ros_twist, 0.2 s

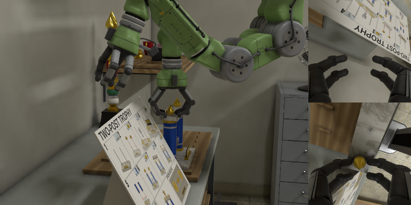R 392 194 947, 0 0 -100, -94 -34 0, 29, tips 18 -23 130, 18 22 130, -18 23 130, -18 -23 131. L 507 471 1084, 35 19 -92, -49 87 -1, 54, tips 18 35 134, 18 -35 134, -18 -34 134, -18 35 134. Base. Camera 157 1587 1270, 20 -96 -19, -98 -20 0

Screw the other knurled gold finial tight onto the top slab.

right_twist: {linear: {x: -0.031, y: -0.023, z: 0.001}, angular: {x: 0.00, y: 0.00, z: 2.09}}
right_gripper: {position: 0.029}
right_thumb: {thumb_x: 0.000, thumb_y: 0.000, thumb_z: 0.000}
right_index: {index_x: 0.000, index_y: 0.000, index_z: 0.000}
right_middle: {middle_x: 0.000, middle_y: 0.000, middle_z: 0.000}
right_ring: {ring_x: 0.000, ring_y: 0.000, ring_z: 0.000}
left_twist: {linear: {x: 0.000, y: 0.000, z: 0.000}, angular: {x: 0.00, y: 0.00, z: 0.00}}
left_gripper: {position: 0.054}
left_thumb: {thumb_x: 0.000, thumb_y: 0.000, thumb_z: 0.000}
left_index: {index_x: 0.000, index_y: 0.000, index_z: 0.000}
left_middle: {middle_x: 0.000, middle_y: 0.000, middle_z: 0.000}
left_ring: {ring_x: 0.000, ring_y: 0.000, ring_z: 0.000}
cmd_vel: {linear: {x: 0.000, y: 0.000}, angular: {z: 0.00}}
